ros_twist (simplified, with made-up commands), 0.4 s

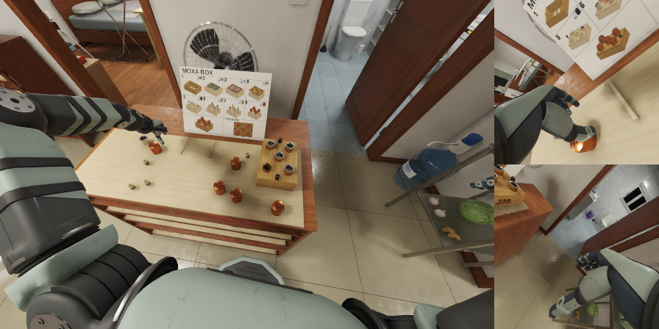R 345 -459 288, 1 -1 -100, 100 -4 1, 81, tips 13 -10 103, 18 89 104, 3 90 105, -11 90 102. L 568 474 92, 0 0 -100, -96 -29 0, 29, tips 13 -10 105, 12 -68 105, 6 -36 62, -9 -34 55. Base. Head 11 54. Camera 125 14 613, 57 11 -81, 19 -98 0

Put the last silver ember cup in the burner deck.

right_twist: {linear: {x: 0.000, y: 0.001, z: 0.001}, angular: {x: 0.00, y: 0.00, z: 0.00}}
right_gripper: {position: 0.081}
right_thumb: {thumb_x: 0.000, thumb_y: 0.000, thumb_z: 0.000}
right_index: {index_x: 0.000, index_y: 0.000, index_z: 0.000}
right_middle: {middle_x: 0.000, middle_y: 0.000, middle_z: 0.000}
right_ring: {ring_x: 0.000, ring_y: 0.000, ring_z: 0.000}
left_twist: {linear: {x: 0.029, y: 0.233, z: -0.022}, angular: {x: 0.00, y: 0.00, z: 0.29}}
left_gripper: {position: 0.029}
left_thumb: {thumb_x: 0.000, thumb_y: 0.000, thumb_z: 0.000}
left_index: {index_x: 0.000, index_y: 0.000, index_z: 0.000}
left_middle: {middle_x: 0.000, middle_y: 0.000, middle_z: 0.000}
left_ring: {ring_x: 0.000, ring_y: 0.000, ring_z: 0.000}
cmd_vel: {linear: {x: 0.000, y: 0.000}, angular: {z: 0.000}}
head: {pan: 0.00, tilt: 0.00}
